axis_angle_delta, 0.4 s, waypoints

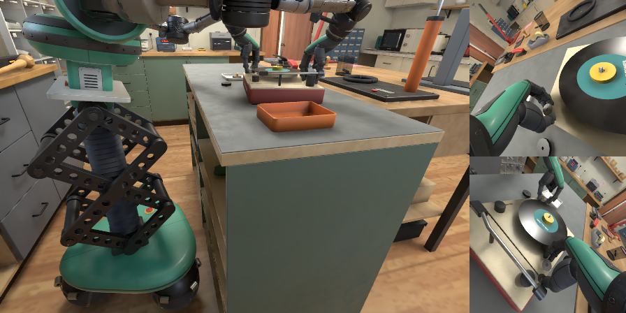R 617 -277 929, -1 0 -100, 12 99 0, 35, tips 15 22 124, 23 72 125, 6 72 125, -10 40 66, -21 39 60. L 536 -25 929, 0 1 -100, -93 -36 0, 17, tips 15 -31 124, 24 -61 125, 5 -65 125, -10 -40 57, -21 -40 52. Base. Camera 18 -861 1057, 42 78 -47, 88 -47 1

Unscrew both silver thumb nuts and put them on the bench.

right position: 0.0 0.0 0.0; rotation: -0.03 -0.02 1.00 2.9; gripper: 3.5; thumb: 0.0 0.0 0.0; index: 0.0 0.0 0.0; middle: 0.0 0.0 0.0; ring: 0.0 0.0 0.1; little: 0.0 0.0 0.1
left position: 0.0 0.1 0.1; rotation: 0.05 -0.02 1.00 2.7; gripper: 0.2; thumb: 0.3 -2.5 -1.0; index: -0.2 1.3 -0.4; middle: 0.0 1.3 -0.5; ring: -0.1 -0.3 -0.2; little: 0.0 -0.1 -0.1
base: 0.0 0.0 0.0
